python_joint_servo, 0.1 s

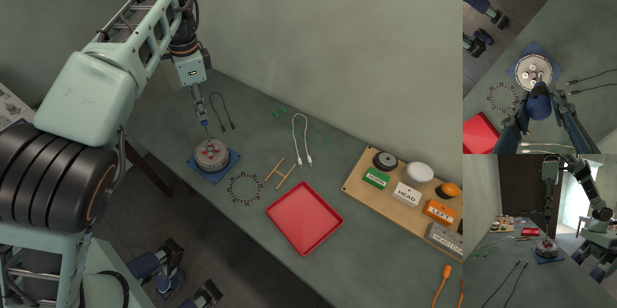R joints 20 36 58 70 -29 90 -117, 553 128 258, -2 1 -100, 50 87 0, 31. Torso joints 301. Base. Camera 316 -253 689, 35 41 -84, 66 -75 -9
arm.servo_j([0.344, 0.636, 1.009, 1.215, -0.508, 1.566, -2.045])
arm.gripper.move(0.031)
torso.move(0.301)
base.move(0.000, 0.000, 0.000)

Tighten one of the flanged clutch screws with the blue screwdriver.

arm.servo_j([0.345, 0.639, 1.007, 1.226, -0.509, 1.555, -2.043])
arm.gripper.move(0.023)
